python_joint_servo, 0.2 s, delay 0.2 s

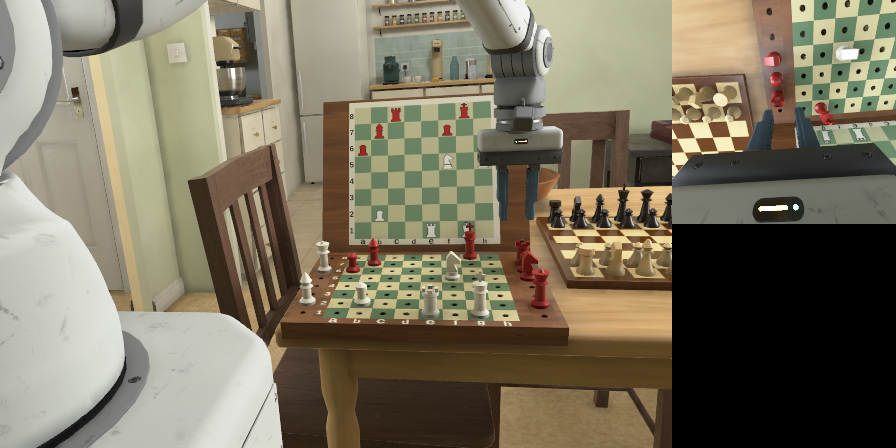R joints 28 64 56 0 59 -28, 689 -336 857, 0 0 -100, 0 100 0, 27. Torso joints 528. Base. Camera -126 -217 1075, 95 18 -27, 17 -98 -7
arm.servo_j([0.490, 1.124, 0.984, 0.001, 1.038, -0.491])
arm.gripper.move(0.027)
torso.move(0.528)
base.move(0.000, 0.000, 0.000)

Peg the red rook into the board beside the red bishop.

arm.servo_j([0.504, 1.132, 0.975, -0.001, 1.039, -0.503])
